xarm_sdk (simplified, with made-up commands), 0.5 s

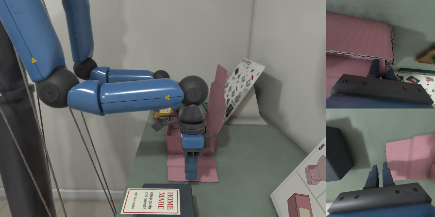R 496 -197 47, 0 0 -100, -5 100 0, 16. L 513 210 37, 55 1 -84, 1 100 3, 13. Base. Camera 458 -738 401, -6 95 -31, 100 6 -1
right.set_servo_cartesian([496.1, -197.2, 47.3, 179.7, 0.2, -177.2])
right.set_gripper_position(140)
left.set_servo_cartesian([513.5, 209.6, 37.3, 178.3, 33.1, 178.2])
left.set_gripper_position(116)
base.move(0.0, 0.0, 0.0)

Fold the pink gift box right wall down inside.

right.set_servo_cartesian([504.3, -191.5, 12.1, 179.8, 0.2, -175.9])
left.set_servo_cartesian([513.9, 209.8, 36.1, 177.0, 33.0, 177.6])
left.set_gripper_position(58)
